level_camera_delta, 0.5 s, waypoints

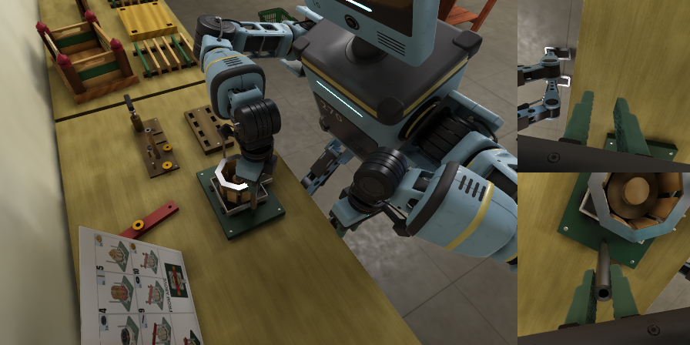R 6 567 403, -1 100 0, 37 0 93, 16. L 219 584 296, 0 100 0, -89 0 -46, 24. Base. Camera 1566, 2 79 61, 100 -3 0

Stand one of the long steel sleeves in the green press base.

R500551500500500500484 L500500500 B500500500
